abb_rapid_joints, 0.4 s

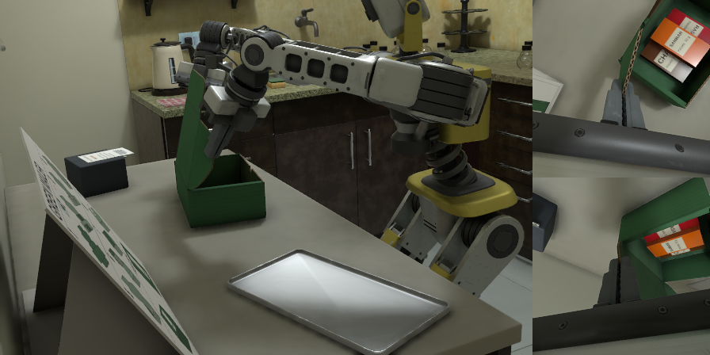R joints 109 46 -91 100 -83 67 -9, 523 -124 162, 43 36 -83, -86 46 -24, 2. L joints 110 53 -93 95 -76 68 -27, 534 190 163, 40 -39 -83, -89 -39 -25, 2. Torso joints 301. Base. Camera 732 1276 447, -25 -92 -30, -96 28 -7
T_ROB_R: MoveAbsJ [109.4,46.0,-90.8,100.3,-83.5,67.4,-9.0], vmax, fine, tool0;
T_ROB_R: g_MoveTo 2.1;
T_ROB_L: MoveAbsJ [110.3,53.0,-92.8,94.9,-75.9,68.5,-27.3], vmax, fine, tool0;
T_ROB_L: g_MoveTo 2.1;
Set_torso [301.1];
Set_base [0.0,0.0,0.0];

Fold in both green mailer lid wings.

T_ROB_R: MoveAbsJ [111.6,46.1,-94.9,113.1,-103.4,67.0,36.1], vmax, fine, tool0;
T_ROB_R: g_MoveTo 0.4;
T_ROB_L: MoveAbsJ [115.2,52.4,-99.7,111.8,-97.5,61.5,24.9], vmax, fine, tool0;
T_ROB_L: g_MoveTo 0.0;
